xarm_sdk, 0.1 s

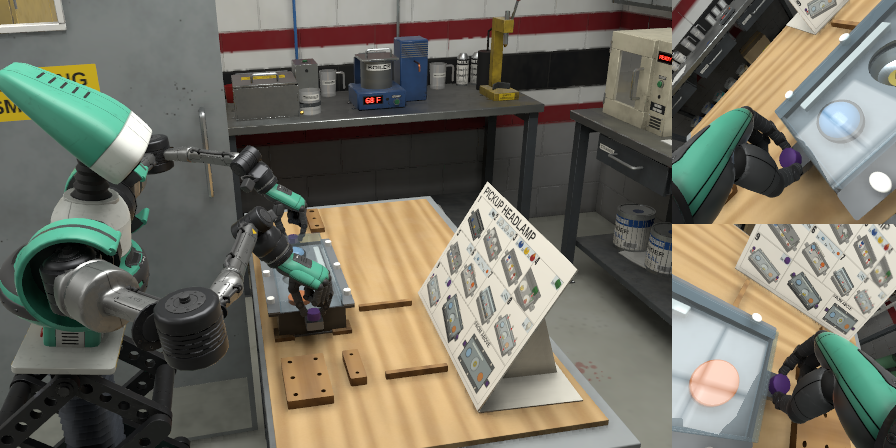R 473 -124 87, 1 1 -100, 98 -20 1, 11, tips 10 29 123, 16 65 125, 7 45 63, -10 43 56, -22 42 51. L 471 249 85, 1 0 -100, -98 21 -1, 11, tips 22 -30 124, 18 -65 126, 7 -45 62, -10 -43 56, -22 -42 51. Base. Camera 348 -1269 773, 14 91 -40, 99 -17 -3
right.set_servo_cartesian([472.7, -124.2, 86.8, 179.5, -0.8, 78.5])
right.set_gripper_position(95)
right.move_thumb(10.4, 28.9, 123.5)
right.move_index(15.7, 64.7, 124.9)
right.move_middle(6.8, 44.6, 62.9)
right.move_ring(-9.7, 42.9, 55.6)
right.move_little(-22.1, 42.0, 50.9)
left.set_servo_cartesian([470.5, 248.5, 85.2, -179.7, 0.0, -102.2])
left.set_gripper_position(93)
left.move_thumb(21.5, -29.6, 123.9)
left.move_index(17.6, -65.4, 125.9)
left.move_middle(6.6, -44.9, 62.5)
left.move_ring(-10.1, -42.8, 56.0)
left.move_little(-21.9, -41.6, 51.2)
base.move(0.0, 0.0, 0.0)

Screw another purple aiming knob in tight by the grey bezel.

right.set_servo_cartesian([471.9, -124.8, 86.3, 179.6, -0.8, 78.2])
right.set_gripper_position(104)
right.move_thumb(10.7, 28.3, 123.4)
right.move_index(15.8, 65.4, 124.8)
right.move_middle(6.8, 44.7, 62.8)
right.move_ring(-9.9, 42.4, 56.0)
right.move_little(-21.8, 42.0, 50.9)
left.set_servo_cartesian([469.8, 247.4, 85.6, -179.7, -0.1, -102.6])
left.set_gripper_position(99)
left.move_thumb(21.0, -29.0, 123.8)
left.move_index(15.6, -66.4, 125.9)
left.move_middle(6.5, -44.9, 62.5)
left.move_ring(-10.2, -43.1, 55.8)
left.move_little(-21.5, -41.6, 51.2)
